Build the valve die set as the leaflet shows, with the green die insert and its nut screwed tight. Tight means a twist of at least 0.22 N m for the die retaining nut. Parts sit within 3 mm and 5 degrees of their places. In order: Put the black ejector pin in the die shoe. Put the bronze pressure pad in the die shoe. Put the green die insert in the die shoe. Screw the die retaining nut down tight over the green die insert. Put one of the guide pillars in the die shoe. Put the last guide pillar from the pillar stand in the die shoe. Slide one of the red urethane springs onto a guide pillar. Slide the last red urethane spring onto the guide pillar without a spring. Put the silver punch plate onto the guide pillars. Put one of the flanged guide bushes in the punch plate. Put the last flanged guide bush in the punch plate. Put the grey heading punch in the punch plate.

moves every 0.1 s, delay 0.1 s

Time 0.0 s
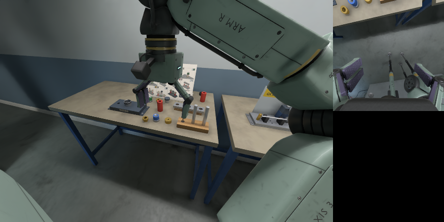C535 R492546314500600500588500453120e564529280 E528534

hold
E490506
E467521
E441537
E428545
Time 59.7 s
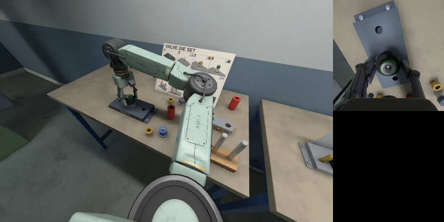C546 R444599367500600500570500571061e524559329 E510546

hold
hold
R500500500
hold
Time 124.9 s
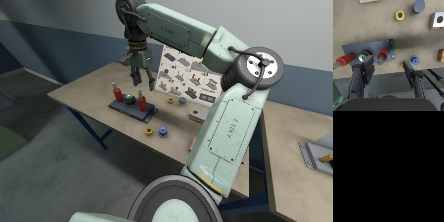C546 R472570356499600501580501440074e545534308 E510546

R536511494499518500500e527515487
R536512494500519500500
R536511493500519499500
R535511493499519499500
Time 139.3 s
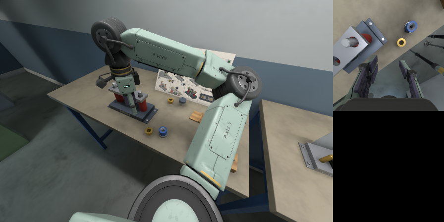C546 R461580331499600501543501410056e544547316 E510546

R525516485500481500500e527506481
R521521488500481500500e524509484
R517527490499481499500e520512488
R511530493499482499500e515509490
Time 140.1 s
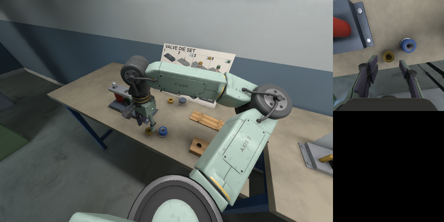C546 R474601323500600500580500440056e561555306 E510546

R500508500
R500504500
hold
hold
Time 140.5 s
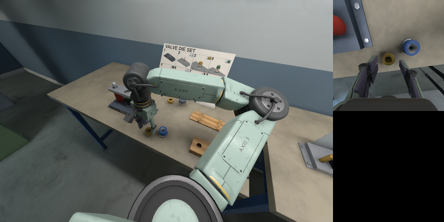C546 R474604323500600500581500441056e561557306 E510546

hold
R501505501
R501511502
R501514502
R500512501
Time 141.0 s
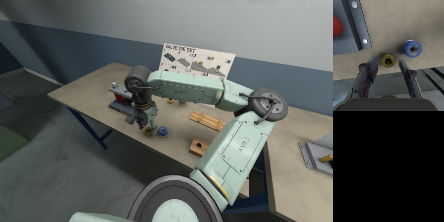C546 R474607324500600500581500441056e562559306 E510546

R500507500
hold
hold
R500500500500500500471
hold
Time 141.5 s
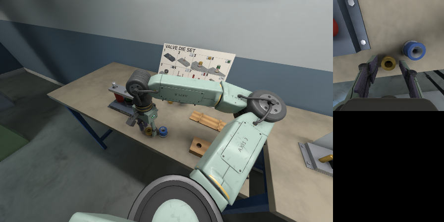C546 R474610324500600500581500441056e562560306 E510546

hold
hold
hold
hold
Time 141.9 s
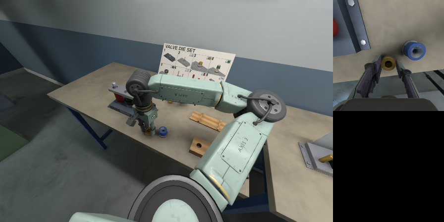C546 R474610324500600500581500441037e562560306 E510546

hold
hold
hold
hold
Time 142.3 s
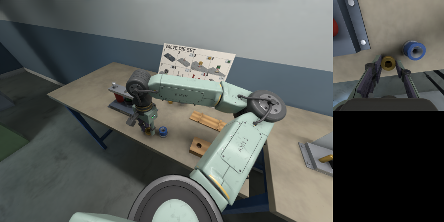C546 R474610324500600500581500441036e562560306 E510546

R500494500
R500486500
R500473501500499500500
R499461502500498500500
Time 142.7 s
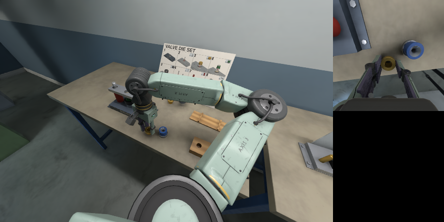C546 R474607324500600500581500441036e562559306 E510546

R498453505500496500500
R496448510500495500500
R494450517500495499500
R492451524500496499500
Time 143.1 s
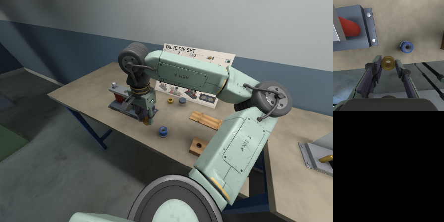C546 R473589326499600500583501445036e559551306 E510546

R490461532500496500500
R487467541500495500500
R486477546501495500500
R485484547501496500500
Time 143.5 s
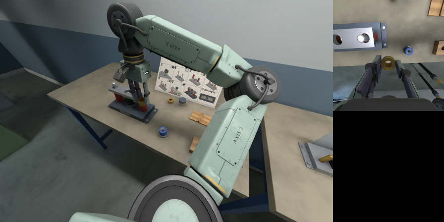C546 R469572339500600499587500450036e549544311 E510546

R487492541501497500500
R490498533
R494504520
R497508510
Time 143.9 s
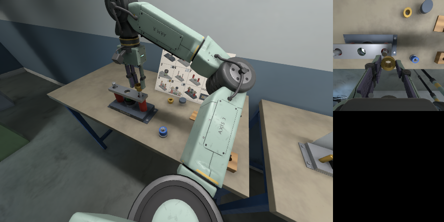C546 R464567355500600499589500455036e537542318 E510546

R499507503
R500504501
hold
hold
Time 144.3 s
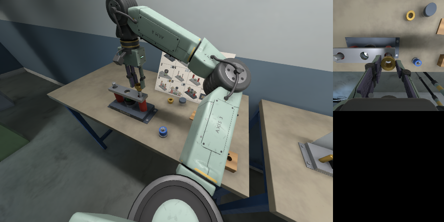C546 R463569358500600500589500455036e537543319 E510546

hold
R500504500
R499508500
R499512500
R500514500
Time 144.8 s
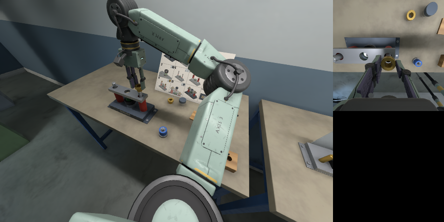C546 R463571358500600500589500454036e537544319 E510546

R500514500
R500511500
R500507500
R500503500
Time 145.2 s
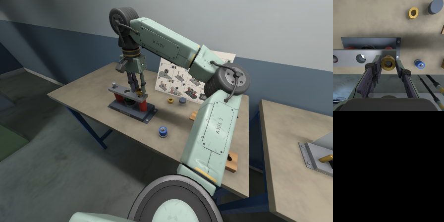C546 R463577358500600500589500454036e538547319 E510546

hold
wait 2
R500500500
R500501499
R500502499
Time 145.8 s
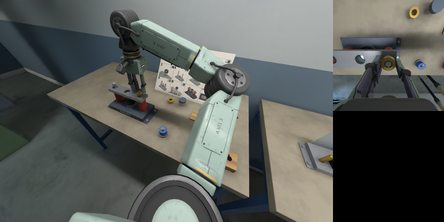C546 R463577358500600500589500454036e539547319 E510546

R500502500
R499502500
R499502500
R500503500
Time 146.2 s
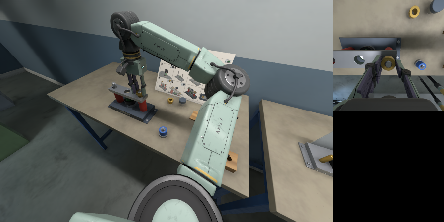C546 R463578358500600500589500454036e539548320 E510546

R500504500
R500505500
R500507500
R500499500
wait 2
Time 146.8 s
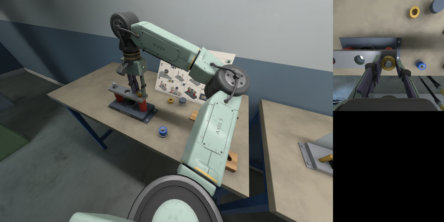C546 R463578358500600500589500454036e539548319 E510546

hold
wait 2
R500496500
R500494500
R500494500
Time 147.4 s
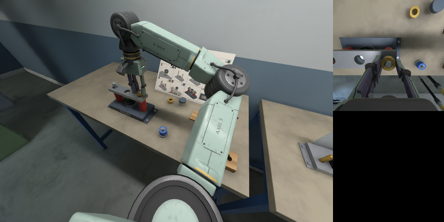C546 R463578358500600500589500454036e539548319 E510546

R500497500
hold
R500499500
hold
hold
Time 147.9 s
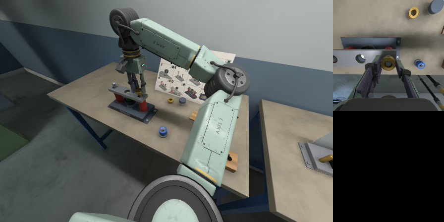C546 R463576358500600500589500454036e538547319 E510546

hold
hold
R500500500
R499501500
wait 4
R499500500
R498501500
R498502500
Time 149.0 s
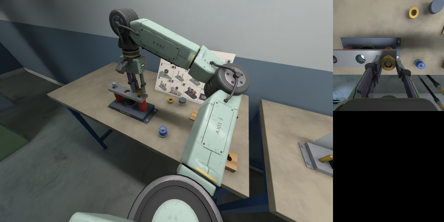C546 R463577358500600500589500454036e538547319 E510546

R499503500
R499503500
R499503500
R499503500
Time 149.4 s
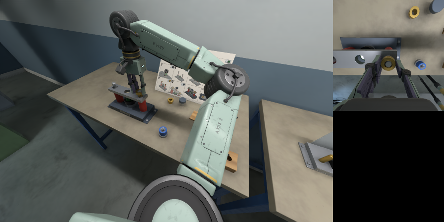C546 R462578358500600500589500454036e538547320 E510546

R499504500
R499504500
R499504500
R499505500
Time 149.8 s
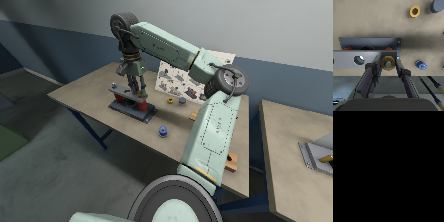C546 R462579358500600500589500454036e538548320 E510546

R499505500
R499505500
R499505500
R499505500
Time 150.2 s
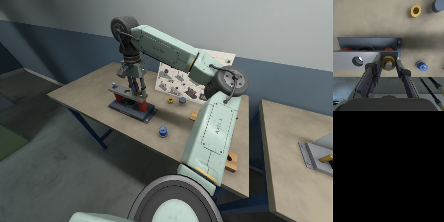C546 R462581358500600500589500455036e539549320 E510546

hold
R499501500
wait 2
R499501500500500500520
hold
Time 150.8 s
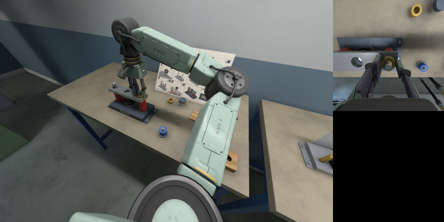C546 R462582358500600500589500454036e539550320 E510546

hold
hold
hold
hold
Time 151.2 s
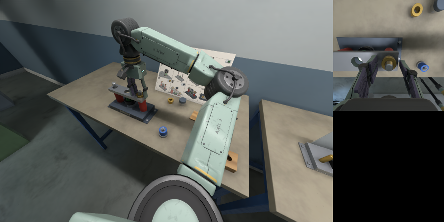C546 R462582358500600500589500455056e539550320 E510546

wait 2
R500497500
R500493500
R500487500
R501483501
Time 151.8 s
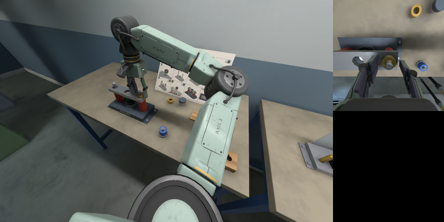C546 R462581358500600500589500454056e539549320 E510546

R504480506
R508482513
R515495525
R522511535e503501499
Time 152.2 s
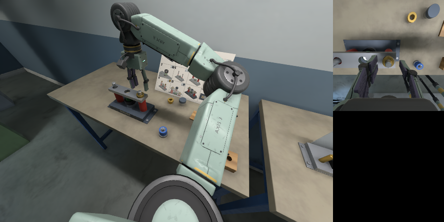C546 R465573362500600500589500455056e537546319 E510546

R529524538e509502496
R535527534e514507495
R542529527501499500500
R547530520
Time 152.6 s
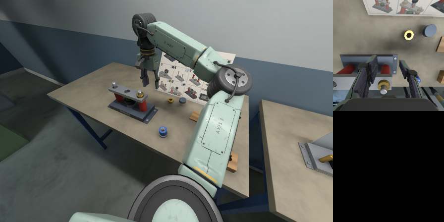C546 R477582376500600499589500455056e540547319 E510546

R547529511
R546530506
R536531502
R523529501
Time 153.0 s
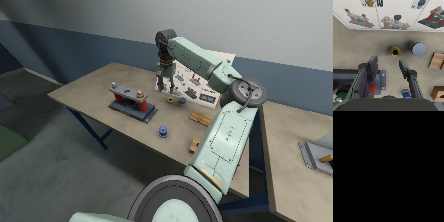C546 R496595381500600500589500455056e551555314 E510546

R511524500
R504516500
R501508500
hold
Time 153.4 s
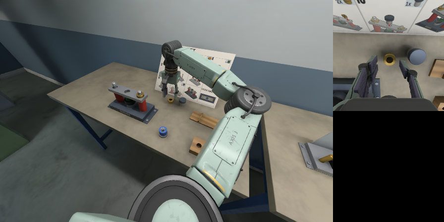C546 R501604381500600500590500455056e556560312 E510546

R500501500
hold
hold
R501506499
R502512499
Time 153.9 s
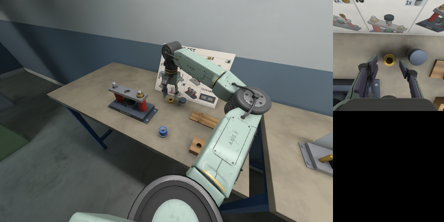C546 R501604381500600500589500455056e557561312 E510546

R502514499
R500512500
hold
R500502500
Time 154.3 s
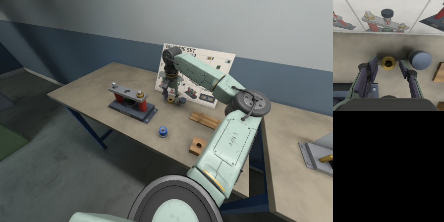C546 R501610381500600500589500455056e558563311 E510546

hold
R500500500500500500471
hold
hold
hold
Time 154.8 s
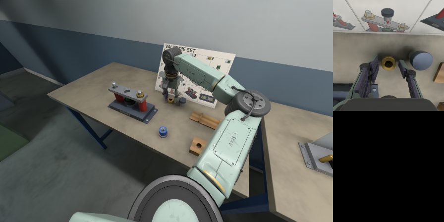C546 R501610381500600500589500455049e558563311 E510546

hold
hold
hold
hold
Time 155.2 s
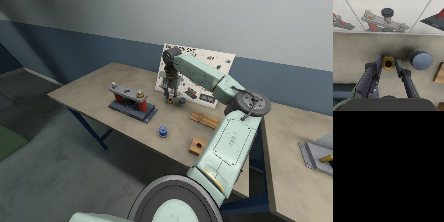C546 R501610381500600500589500455036e558563311 E510546

hold
hold
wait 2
R500494500
R499485500
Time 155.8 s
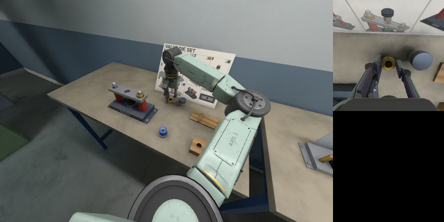C546 R501610380500600500589500455036e558563311 E510546

R493471500
R486460499
R475455498
R464457498
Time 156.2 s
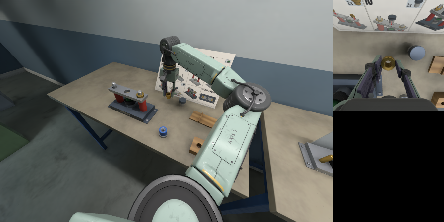C546 R497597380500600500589500455036e555558312 E510546

R456463498
R451468498
R448473498
R446477498
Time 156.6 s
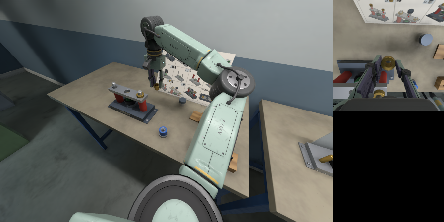C546 R479582379500600500589500455036e542549318 E510546

R446479498
R446480498
R446480497
R444480497
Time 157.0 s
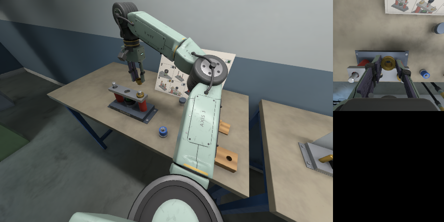C546 R456573378500600500589500455036e524543324 E510546

R445482498
R447486498
R452493498
R462501498
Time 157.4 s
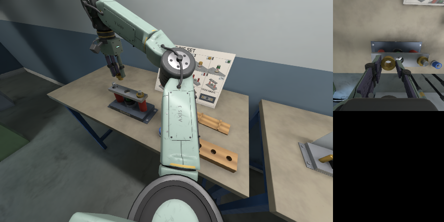C546 R433566377500600500589500455036e502539326 E510546

R477507499
R490510500
R498508500
R500504500
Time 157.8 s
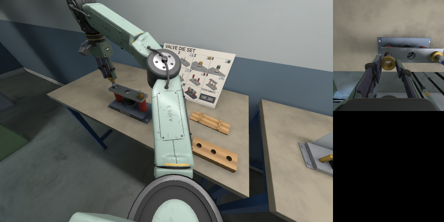C546 R425569377500600500589500455036e492540326 E510546

R500501500
hold
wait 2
R500503500
R501507500
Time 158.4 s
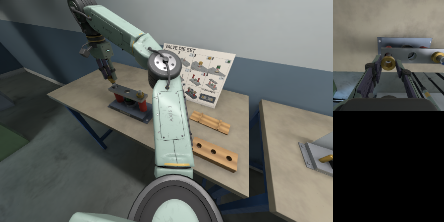C546 R425570377500600500589500455036e493541327 E510546

R501511500
R500513500
R500512500
R500510500
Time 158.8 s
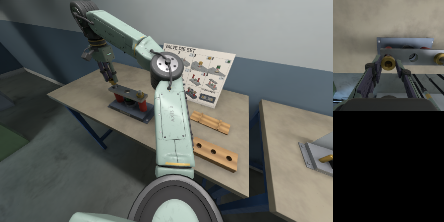C546 R425574377500600500589500455036e495543328 E510546

R500506500
hold
R500500500
hold
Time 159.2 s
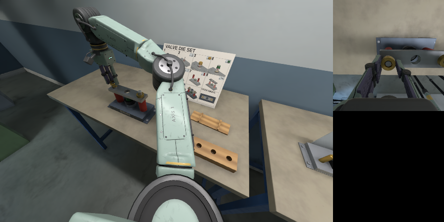C546 R425577377500600500589500455036e496544328 E510546

hold
R499500500
hold
R499501500
R499502500
R499503500
